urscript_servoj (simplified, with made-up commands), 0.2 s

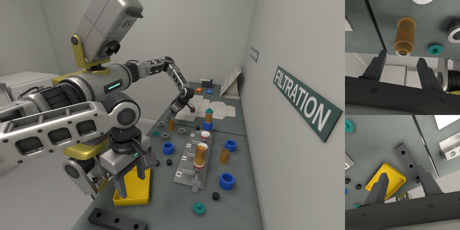R joints 112 72 -102 123 -79 94 66, 350 -290 244, 0 0 -100, -25 -97 0, 55. L joints 98 72 -121 120 -84 93 32, 247 339 103, -48 12 -87, -24 -97 0, 57. Torso joints 416. Base. Camera 534 -532 594, -27 84 -46, 95 31 1
right: servoj([1.9591, 1.2588, -1.7776, 2.1517, -1.3856, 1.6418, 1.1444])
right: rq_move(127)
left: servoj([1.7082, 1.2620, -2.1198, 2.0887, -1.4604, 1.6281, 0.5575])
left: rq_move(122)
set_torso([0.416])
set_base([0.000, 0.000, 0.0000])

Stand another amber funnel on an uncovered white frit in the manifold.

left: servoj([1.6465, 1.2337, -2.1366, 2.0526, -1.4989, 1.5648, 0.5498])
set_base([0.000, 0.000, 0.0001])
